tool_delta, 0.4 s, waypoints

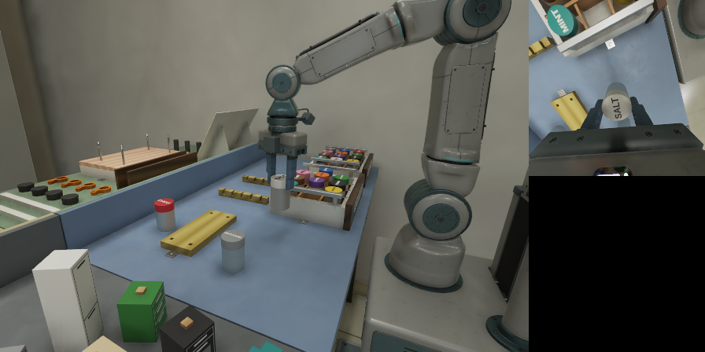R 42 209 626, 0 100 0, 71 0 -70, 47. Base. Camera 363, 0 30 95, 100 -2 0

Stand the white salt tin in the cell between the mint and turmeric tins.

R589485473500501484490 B500500500
